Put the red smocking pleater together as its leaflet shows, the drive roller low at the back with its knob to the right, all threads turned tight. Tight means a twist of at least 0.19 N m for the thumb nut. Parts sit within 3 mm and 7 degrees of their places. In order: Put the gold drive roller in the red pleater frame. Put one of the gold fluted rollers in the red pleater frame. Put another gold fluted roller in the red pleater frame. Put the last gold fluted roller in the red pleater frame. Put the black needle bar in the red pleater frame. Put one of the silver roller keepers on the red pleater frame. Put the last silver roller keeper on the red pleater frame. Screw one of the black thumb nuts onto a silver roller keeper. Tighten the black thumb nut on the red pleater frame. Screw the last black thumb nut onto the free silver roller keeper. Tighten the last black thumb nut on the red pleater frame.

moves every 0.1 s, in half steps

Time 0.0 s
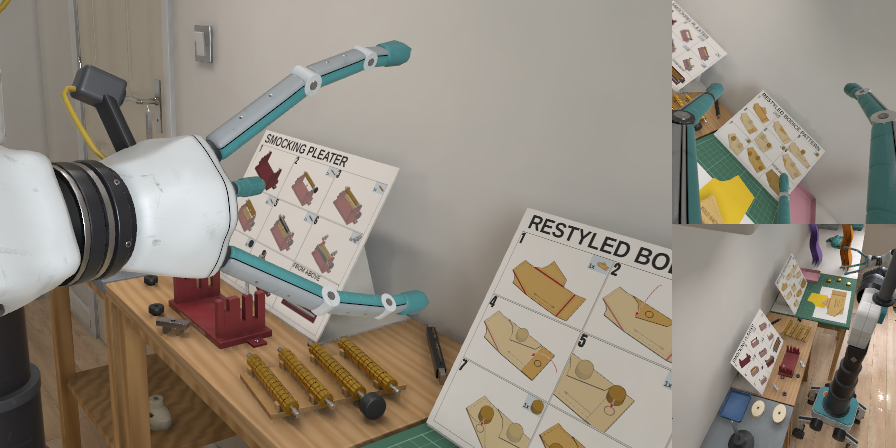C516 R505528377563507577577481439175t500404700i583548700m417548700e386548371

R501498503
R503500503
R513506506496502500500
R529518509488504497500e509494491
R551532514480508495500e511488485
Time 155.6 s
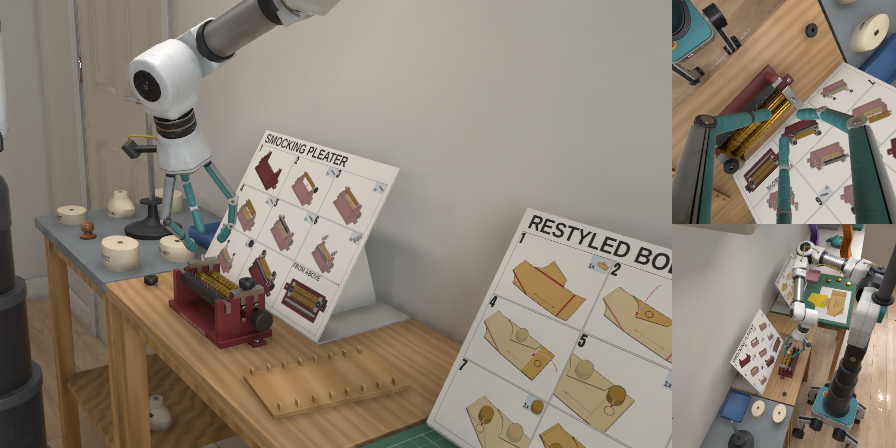C516 R449589541512592537557463573040t500473700i523513700m478513700e503479469

R408524596492482494500
R412530596481482498500
R416534593470484504500
R424538590465484508500
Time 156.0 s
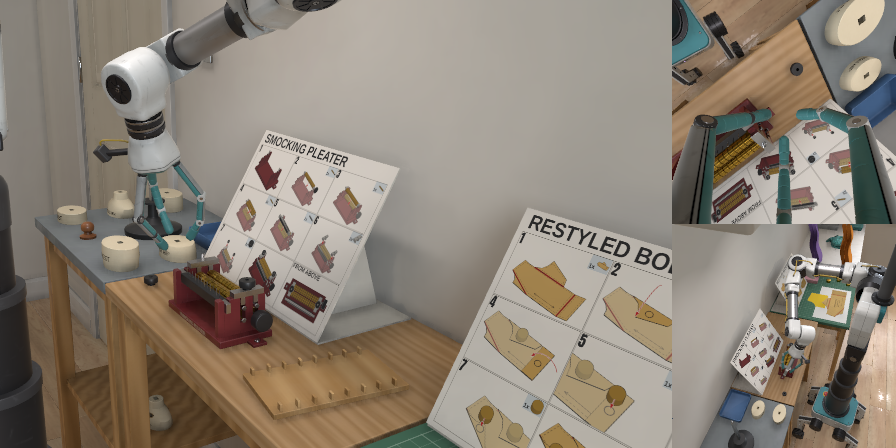C516 R433595558510595529548469582040t500473700i523513700m478513700e491485493

R432542581462486511500
R442546570462488511500
R456548553466490511500
R472546538473494510500
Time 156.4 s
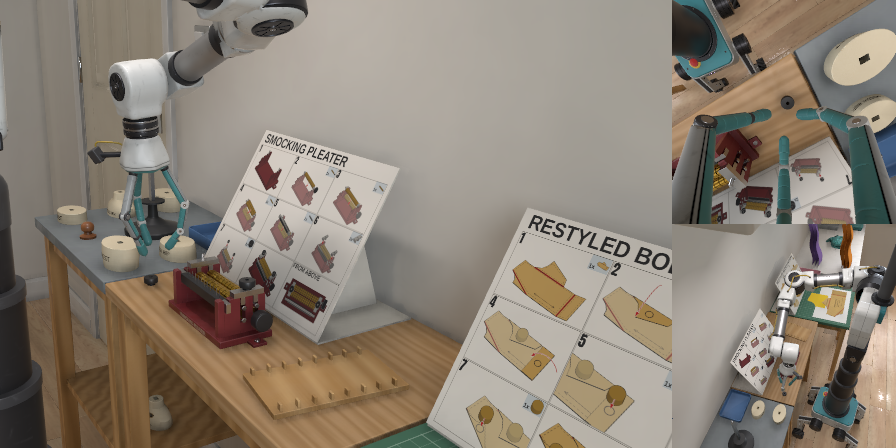C516 R422604569503600506542493590040t500473700i523513700m478513700e477495507

R487532518484496506500
R495514506
hold
hold
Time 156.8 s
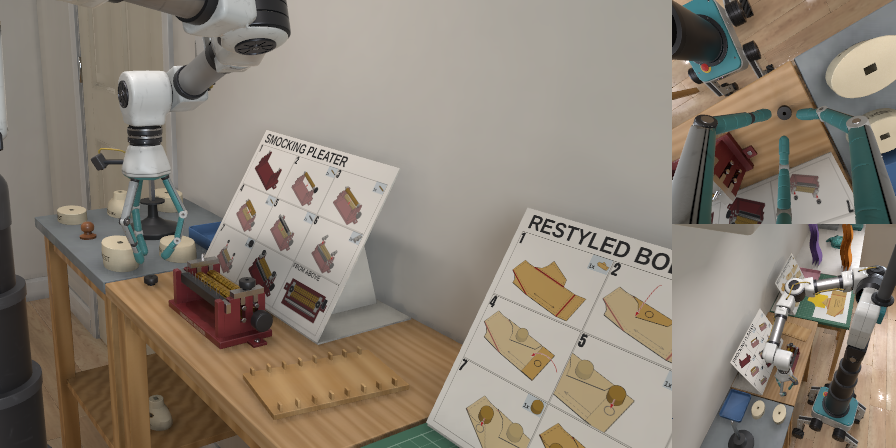C516 R420608571500600498541501591040t500473700i523513700m478513700e473499510

hold
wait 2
R499500497
hold
hold
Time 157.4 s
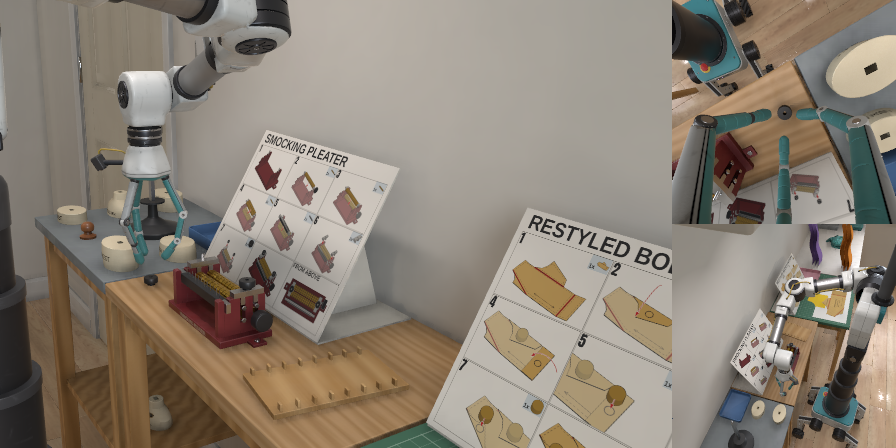C516 R420608571500600499541501591040t500473700i523513700m478513700e473499510

hold
R497512501502500501500t500501500i499500500e501522494
R497528501502498501500e501540487
R499544502e497550488
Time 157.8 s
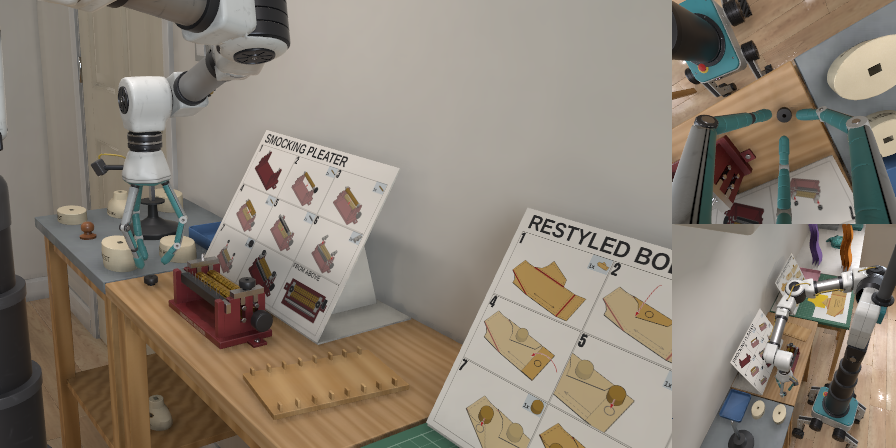C516 R420611571500600500540501592039t500474700i522513700m478513700e473503509

R500548500503498499500e492544494
R498544499
R498534499
R498520499500500500500
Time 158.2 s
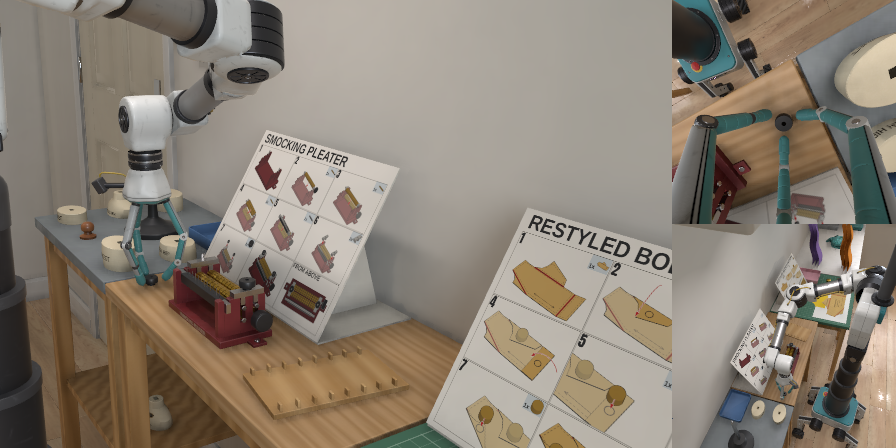C516 R420619571500600500540500592039t500474700i522513699m478513700e471509508

hold
hold
hold
Rt500504500i498498500m503498500
Rt500509500i493495500m507495500
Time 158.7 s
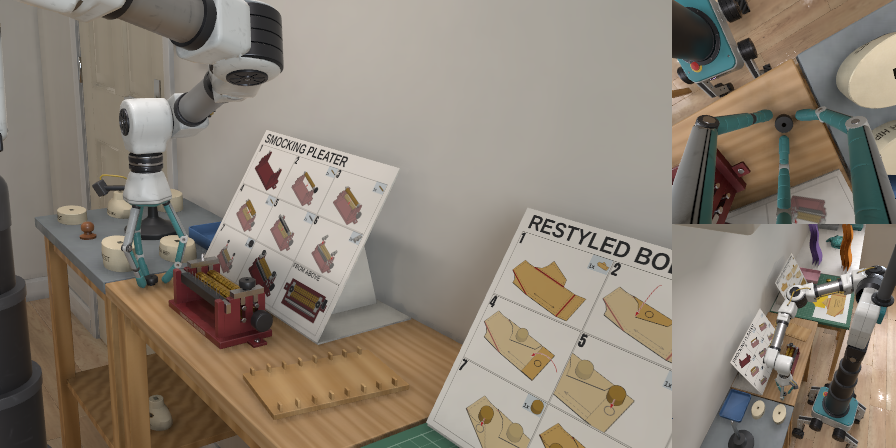C516 R420620571500600500540500592034t500477700i521512699m479512700e471510508

Rt500506500i491495500m509494500
Rt500506500i496498500m505497500
Rt500503499m502499499
Rt500512496i487492495m514493495
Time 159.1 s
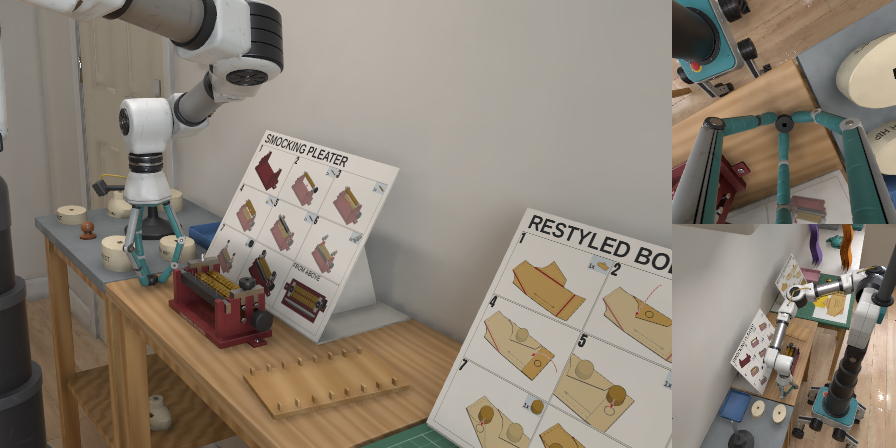C516 R420620571500600500540500592023t500483700i516509700m484509700e471510508

R498496499t500520492i475485489m525486489
R498478499505498498500t500522492i471483487m528484487
R499460497510496498500t500520492i473484487
R505440489522492495500t500519493
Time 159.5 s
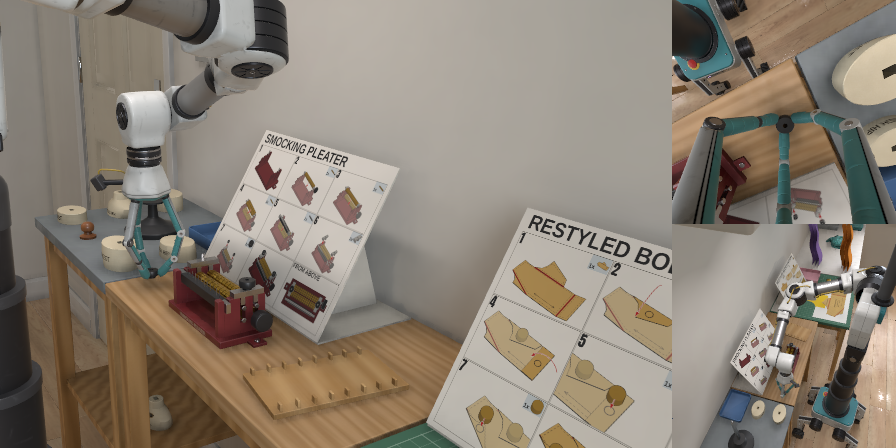C516 R420615571501600504538496592019t500486698i514509699m486509699e473507508

R513432477530490492500
R525424465535484490500t500520492i471483486m529483486
R537422453533480491500
R554422444524476491500
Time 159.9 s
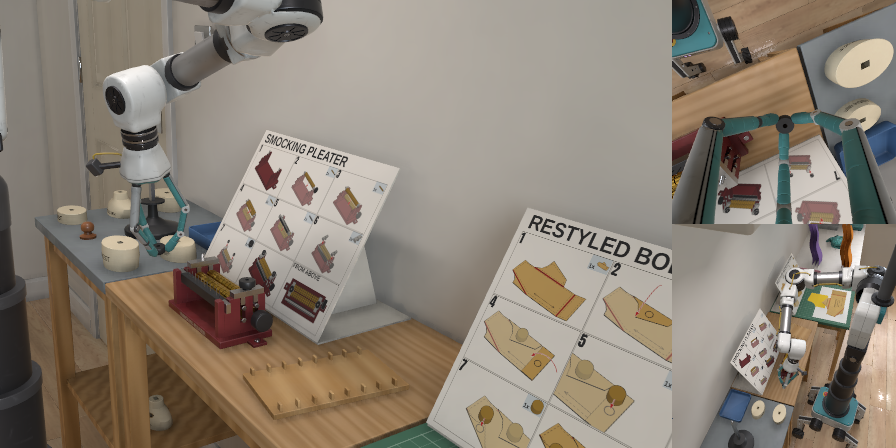C516 R426602566505597525528474593019t500486698i514509699m485508699e484494500

R568424439510474492500t500522492i470481485m531483485
R577436438492474494500t500523492i468480484m533482484
R579450442475476497500t500523491m533482483
R573474452464478501500
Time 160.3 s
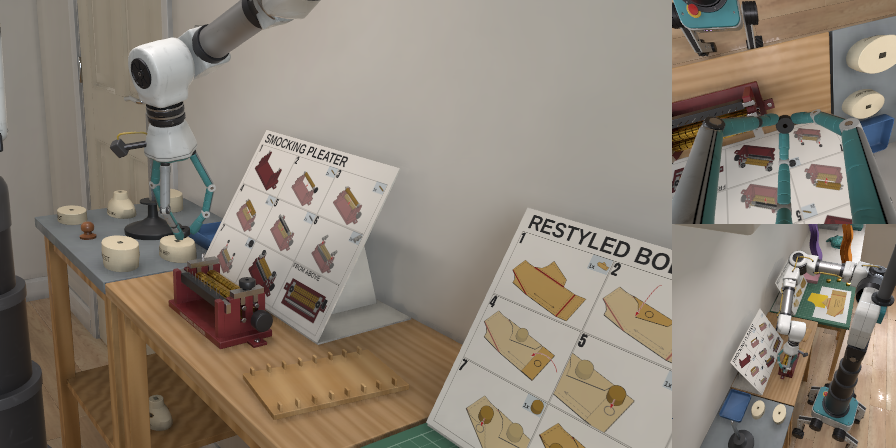C516 R440591555504598521512479597019t500486698i514509699m486508699e494481487

R563494463463482505500
R544518476466486507500
R526530487473492505500i467480483m533482483
R509526495484496501500
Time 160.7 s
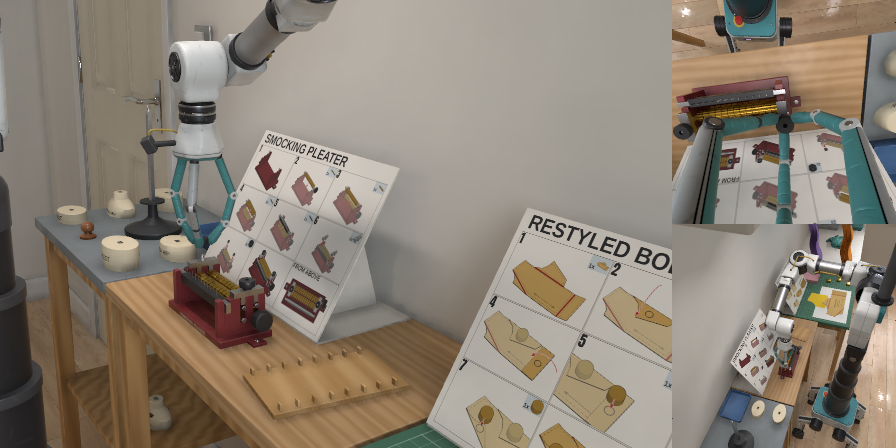C516 R448595549500600502504498600019t500486698i514509699m486509699e496482484

R502512501492498498500
hold
Rt500524491i466481482m533481483
R497498501
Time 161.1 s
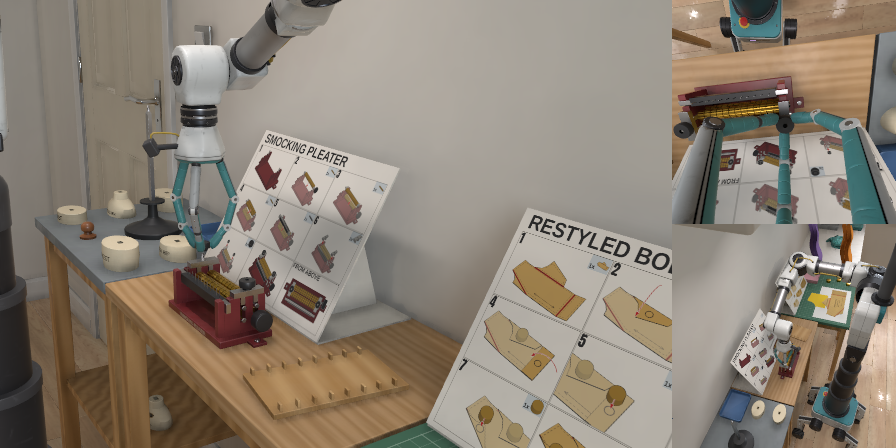C516 R448595549500600500504500600019t500486698i514509699m486508699e495483486

Rm534481483
Ri466480483
hold
R497498503
hold
Rt500523491i467480483m534483483
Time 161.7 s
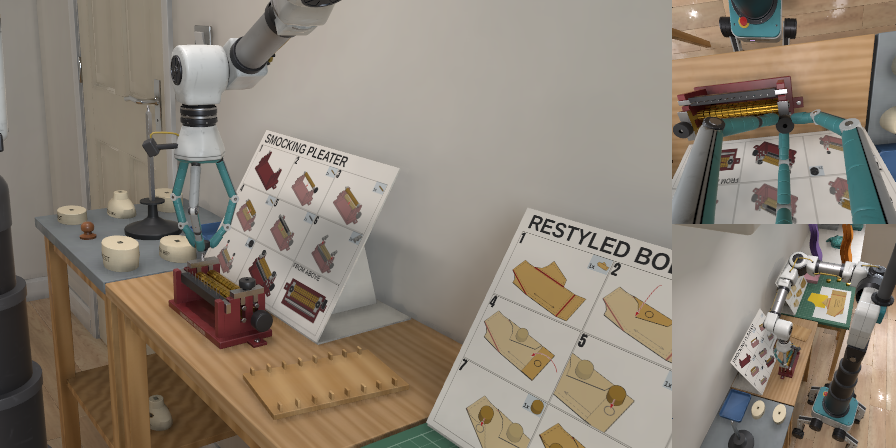C516 R448595550500600500504500600019t500486698i514509699m486508699e495483486

hold
hold
R497500501i465480482m534481482
R498502499
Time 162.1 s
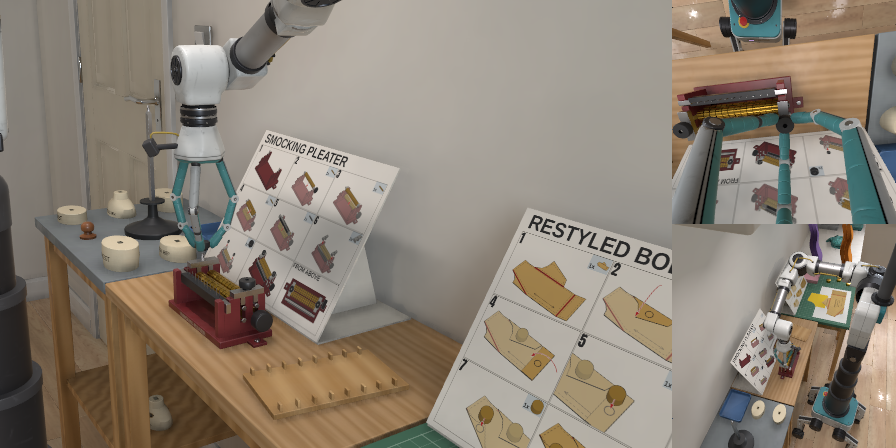C516 R448596550500600500504500600019t500486698i514509699m486509699e495483486

R498504499
R498504499
R498504499
R497504501
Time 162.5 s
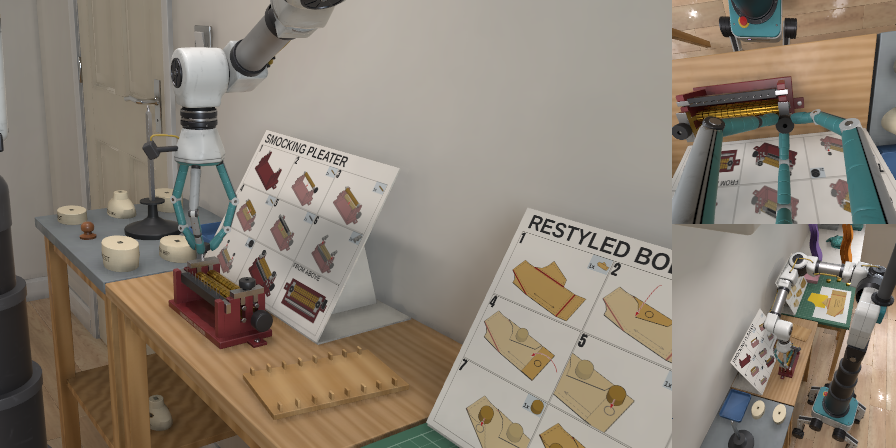C516 R448597549500600500504500600019t500486698i514509699m486508699e495483486

hold
R497502501
R497504501
R497506501
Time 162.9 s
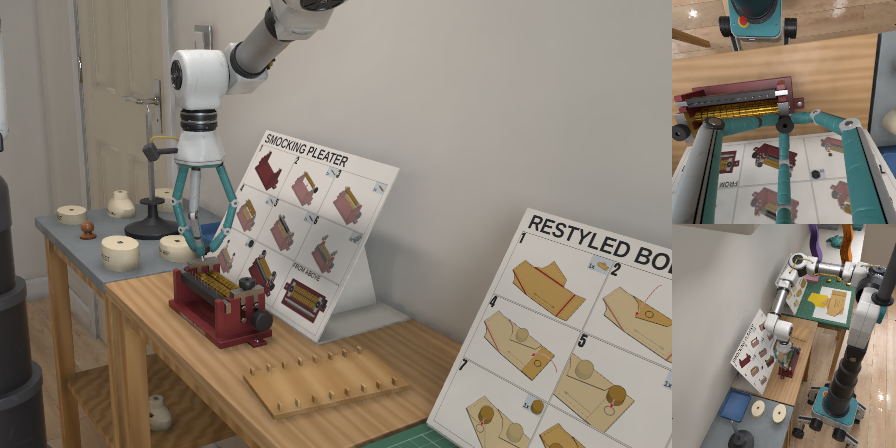C516 R448597549500600500504500600019t500486698i514509699m486508699e495484486

R497508501m535482482
R497508501
R498506499
hold
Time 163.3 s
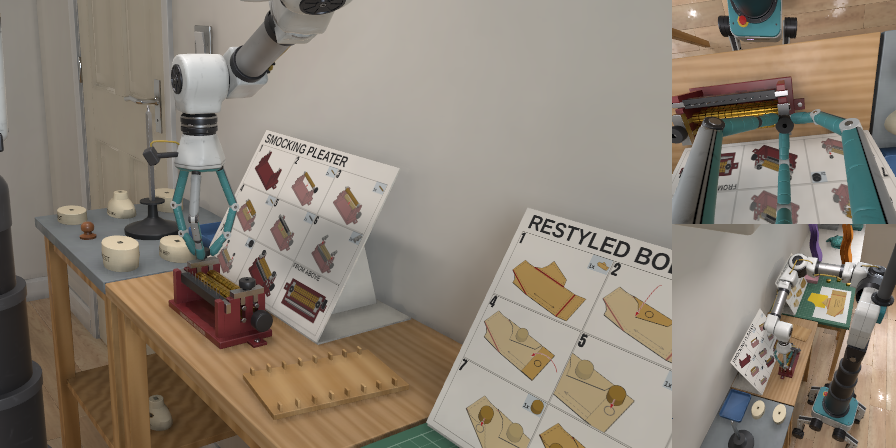C516 R448599549500600500504500600019t500485698i514509699m486508699e495485486

hold
R497500501500544500500
R497500501502588501500t500523492i467481483m534483483
R497500501502618501500t500522492i467482483m533483484
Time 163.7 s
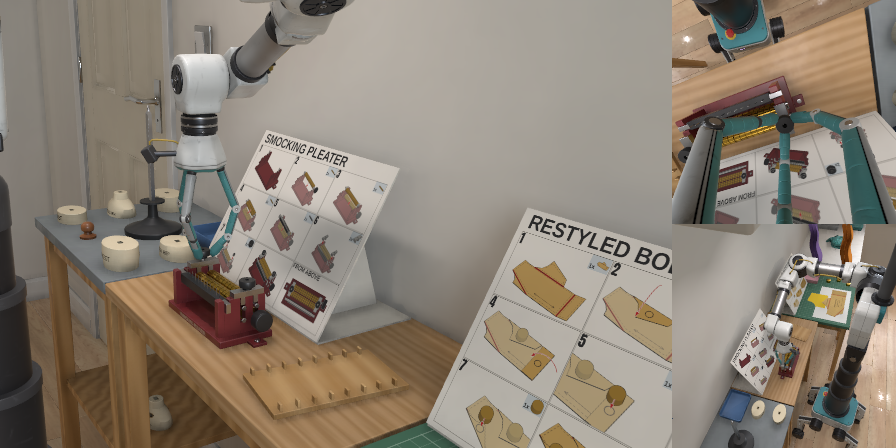C516 R448599549500600501536499593019t500485698i515508699m487509699e495485486

R497500503500624500500i467483484m532483485
R497500503500626500500e500502500
R497500503500626500500t500521493i467485484m530482485
R498498504500626500500
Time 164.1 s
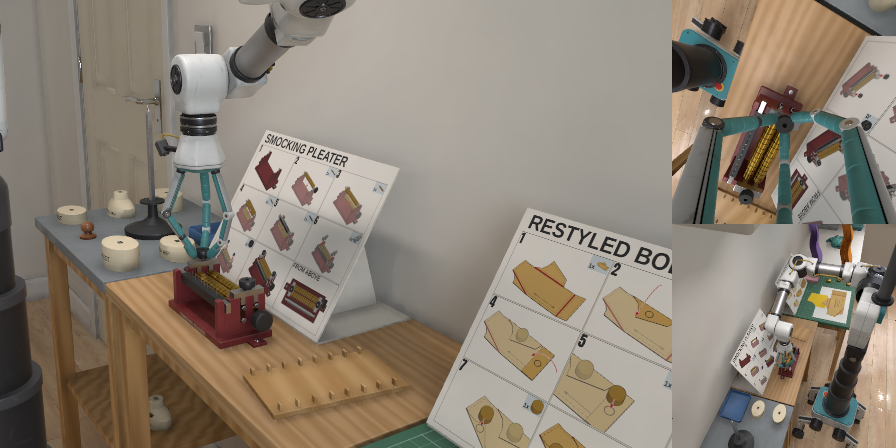C516 R448599549500600501591499541019t500485698i514508699m486509699e495486485

R498498504500626500500i468485485
R499500502500626500500t500521493m530484486
R497500501500624500500i470484486m530485486
R497498501500624500500t500520493e502504496
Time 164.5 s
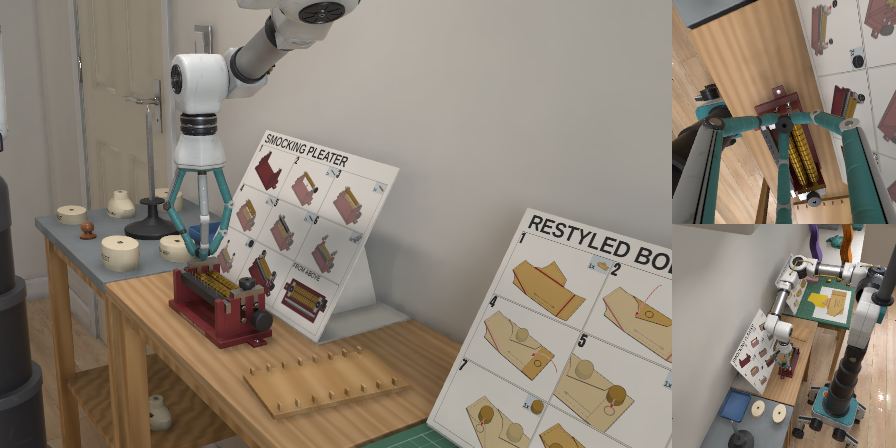C516 R448599550500600500594500465019t500485699i514508699m486508699e495488485

R497498501500626500500
R497500501501626498500i470485486
R497500501501626498500
R497498501501624498500
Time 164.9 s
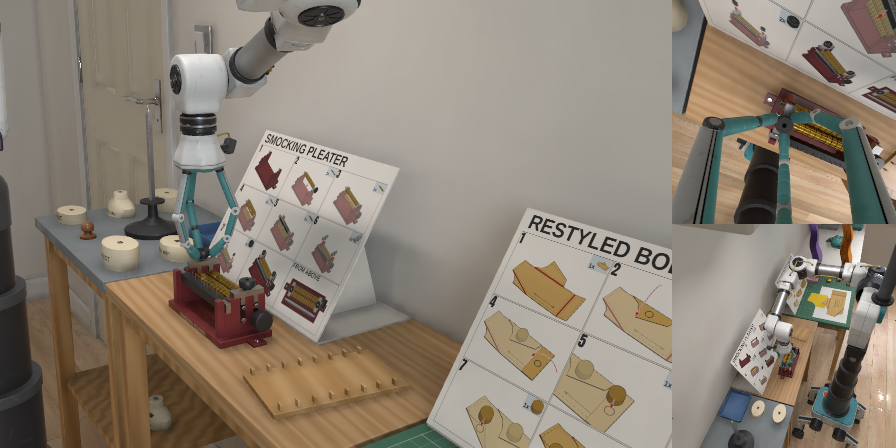C516 R448599550501600500542500409019t500485699i514508699m486508699e495489485

R497498501500626500500
R497498501500626500500e502506495
R497500501500626500500
R497500501500626500500
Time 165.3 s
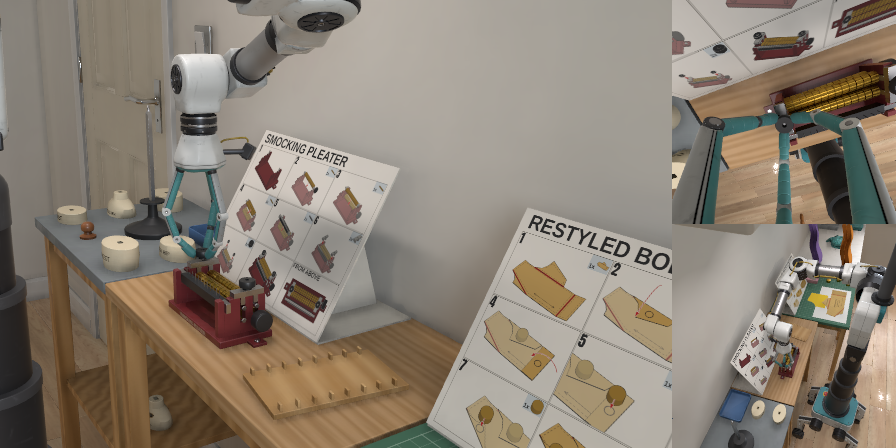C516 R448599550501600500465500406019t500485699i514508699m486508699e495490484

R497500501500626500500
R497498501501624498500
R497498501501624498500e502508495
R496500500500626500500
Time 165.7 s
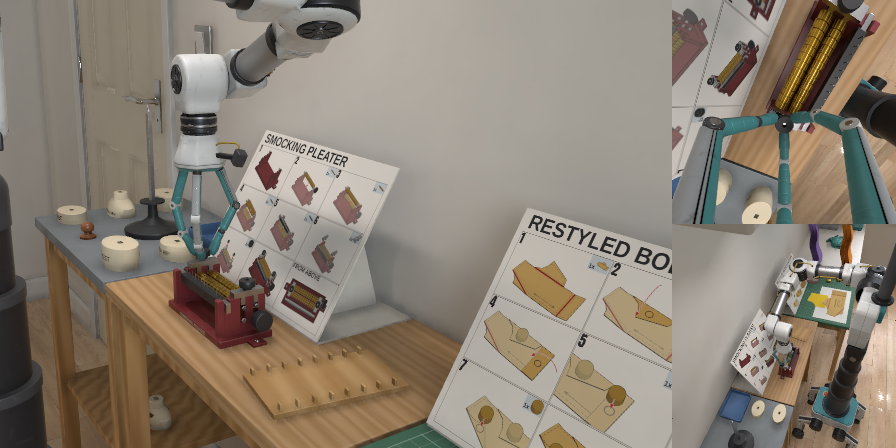C516 R448599550501600500409501458019t500485699i514508699m486508699e496493483

R497500501500626500500
R497498501500626500500
R496498500500626500500e501514494
R496500500500626500500
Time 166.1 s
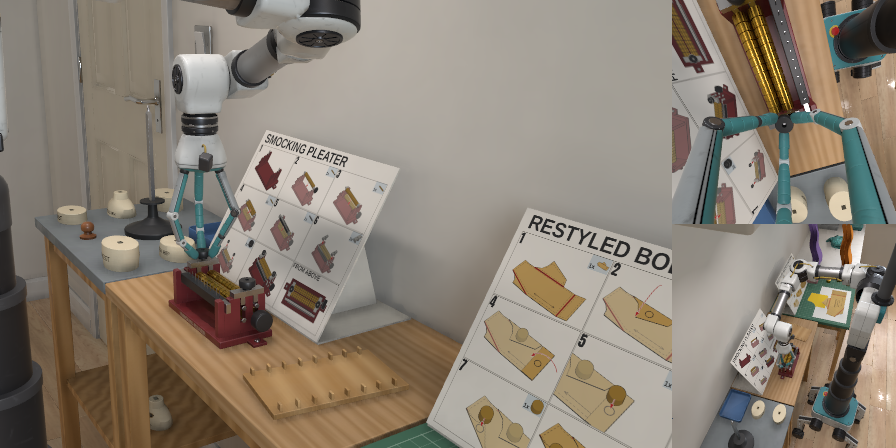C516 R448599550500600499406500535019t500484699i514508699m486508699e496495482

R497500501500618500500
R497500501500582500500
hold
hold
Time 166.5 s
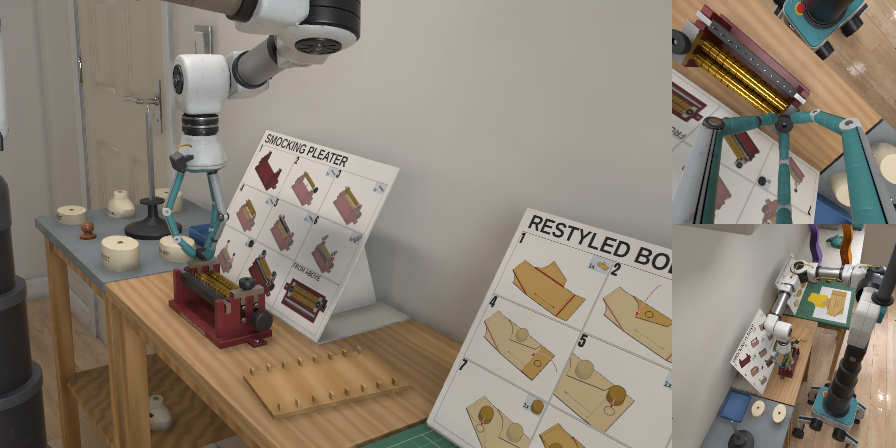C516 R448599550500600500431500572019t500484699i514508699m486508699e496497481

R497498503501502498500
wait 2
R497500501500500500500
Rt500515495i477489490m522488491
R497498501500496500500t500505499i492496498m508496498
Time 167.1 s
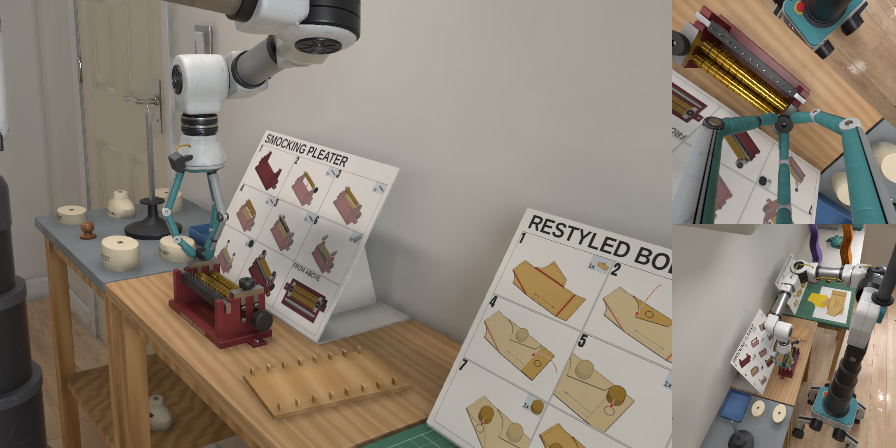C516 R448599550500600500431500573019t500484699i514508699m486508699e496497481

R497498501500490500500t500499500i501500500m500501500
R497498501500482500500t500499500i501501500m499501500
R497500501500472500500t500499500i501501500m499501500
R497500501500450500500t500498500i502501500m499501500
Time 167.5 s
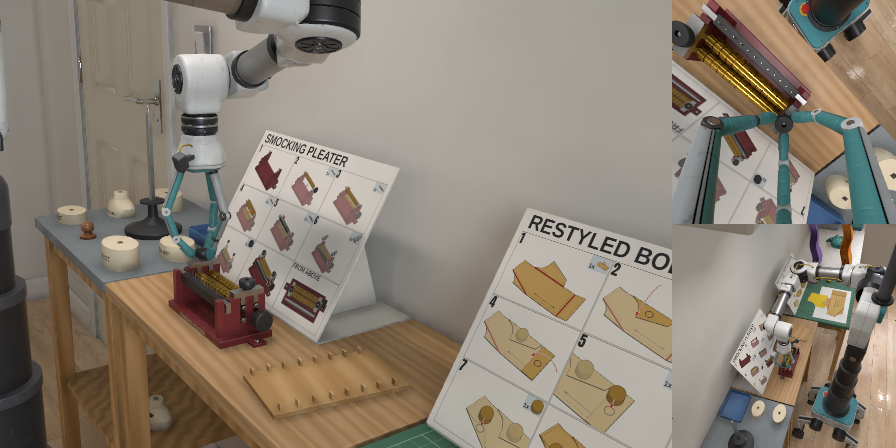C516 R448599550500600500424500566024t500482699i516510699m484509699e496497481

R497498501500428500500t500496500i504502500m497503500e500486504
R497498501500402500500t500495500m496503500
R497498503500384500500
R497498501498372499500i501501500
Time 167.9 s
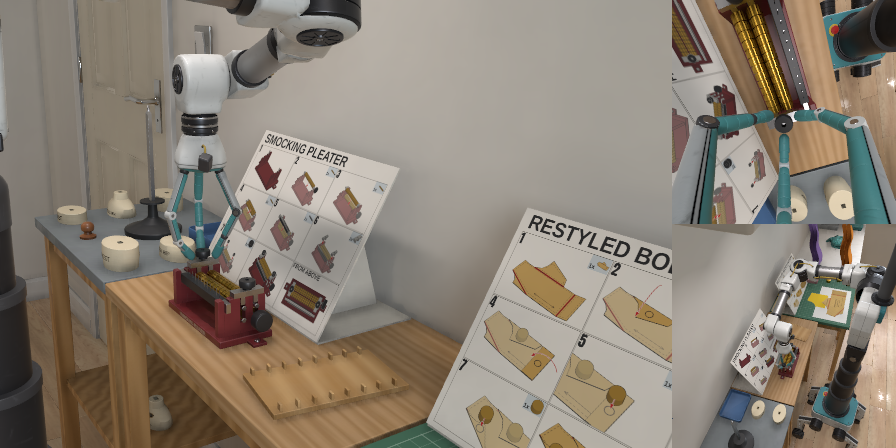C516 R448599550500600500401500516033t500477699i520511699m480512699e496494482

R497498501498368499500
R497498501500366500500
R497498501500366500500
R498498499500366500500e501482503
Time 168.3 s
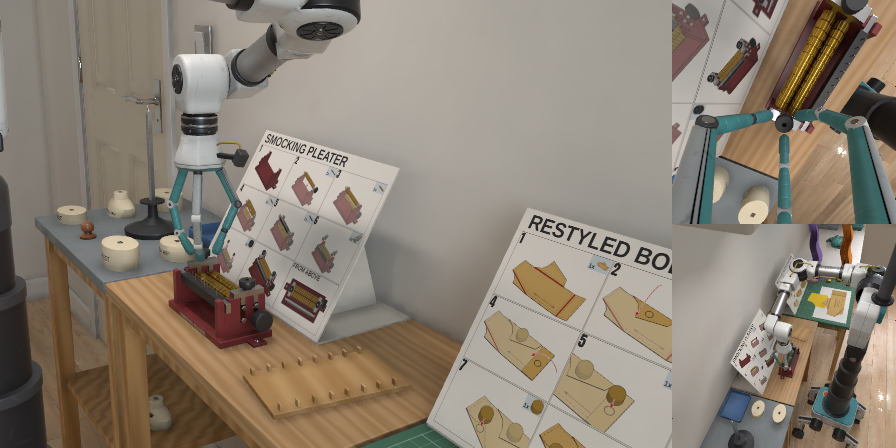C516 R448599550500600499421500438034t500476699i520512699m480512699e496493483

R497500501500368500500
R497500501500368500500
R497498501500368500500
R497498501500366500500
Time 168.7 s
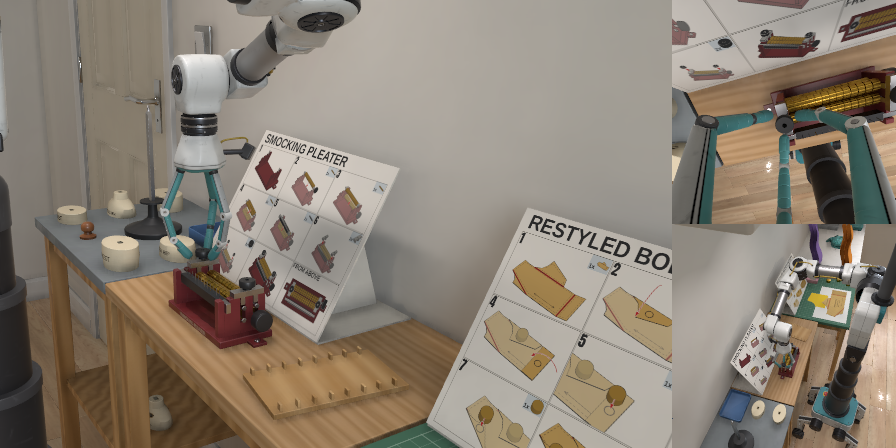C516 R448599550500600500492500400034t500476699i520512699m480512699e495490484

R497498501500366500500
R497498501500366500500
R498498499500366500500e498488505
R498498499500366500500
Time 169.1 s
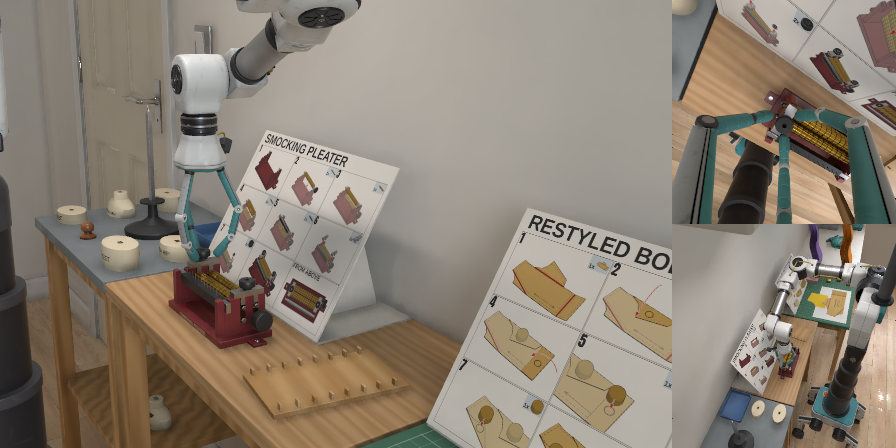C516 R448599550500600500569500428034t500476699i520512699m480512699e495489485

R497498501500368500500
R497500501500368500500
R497500501500366500500
R497498501500366500500
